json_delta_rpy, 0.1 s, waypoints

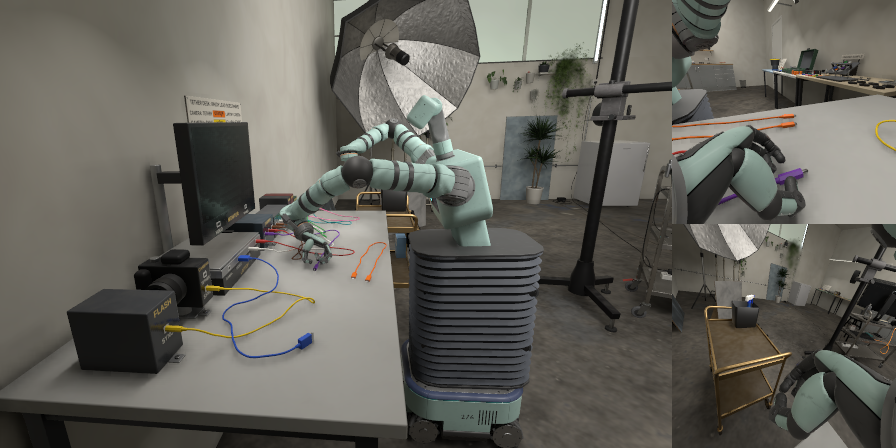R 444 -408 140, 29 -40 -87, -82 -58 0, 0, tips 14 32 90, 15 48 92, 5 36 62. L 529 363 13, 3 70 -71, 100 -4 -1, 12, tips 14 -22 90, 14 -57 92, 5 -36 62. Base. Camera 361 1356 423, 10 -96 -27, -99 -10 -2

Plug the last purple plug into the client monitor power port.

{"right": {"position": {"x": -0.3, "y": 0.1, "z": 0.2}, "thumb": {"thumb_x": 0.7, "thumb_y": 0.1, "thumb_z": 0.7}, "index": {"index_x": -0.1, "index_y": -0.3, "index_z": 0.0}, "middle": {"middle_x": -0.1, "middle_y": 0.1, "middle_z": 0.1}}, "left": {"position": {"x": -0.1, "y": 3.1, "z": -6.1}, "rotation": {"roll": -0.1, "pitch": -0.7, "yaw": -1.6}, "thumb": {"thumb_x": 0.0, "thumb_y": 0.1, "thumb_z": 0.1}, "index": {"index_x": -0.4, "index_y": 0.0, "index_z": -0.7}, "middle": {"middle_x": 0.0, "middle_y": -0.1, "middle_z": -0.2}}, "base": {"forward": 0.4, "left": 0.0, "turn_left": 0.0}}
